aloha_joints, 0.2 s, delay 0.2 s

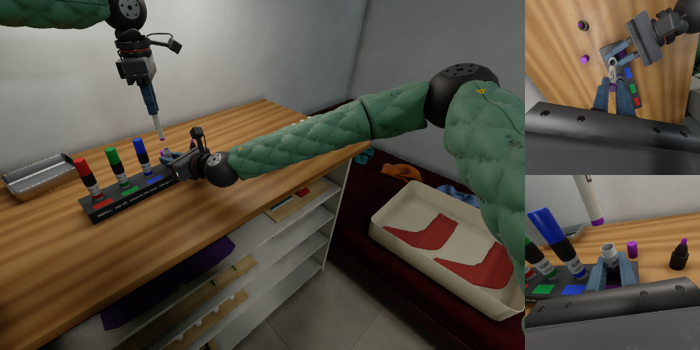R joints 100 18 -113 110 -14 -33 -65, 747 264 58, 53 83 -17, 84 -54 0, 20. L joints 132 47 -123 105 117 -82 150, 744 266 208, 1 -2 -100, -98 -20 0, 12. Torso joints 443. Base. Camera 150 1 437, 80 -1 -60, -1 -100 0
[2.311, 0.821, -2.150, 1.830, 2.038, -1.435, 2.615, 0.11, 1.739, 0.308, -1.975, 1.918, -0.253, -0.584, -1.129, 0.19, 0.443, 0.000, 0.000, 0.000]

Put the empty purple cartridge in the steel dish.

[2.321, 1.067, -2.134, 1.868, 2.064, -1.338, 2.575, 0.00, 1.740, 0.308, -1.975, 1.917, -0.251, -0.582, -1.129, 0.00, 0.443, 0.000, 0.000, 0.000]
